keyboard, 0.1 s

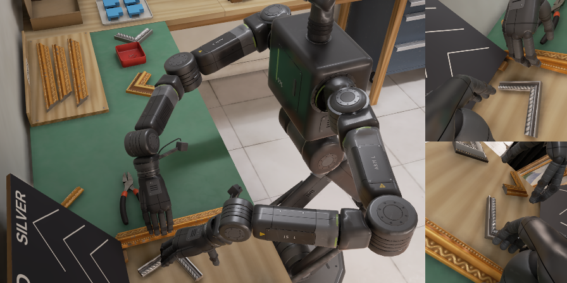R -135 1053 814, 0 100 0, 32 0 -95, 60, tips 15 9 124, 21 84 126, 4 84 125, -13 85 121, -28 87 109. L -52 1002 658, -1 100 1, 98 1 -20, 96, tips 15 12 123, 20 -104 125, 4 -106 125, -12 -107 122, -28 -104 102. Base. Camera 1109, 0 69 73, 100 0 0

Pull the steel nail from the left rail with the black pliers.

R> a1 f10 w1
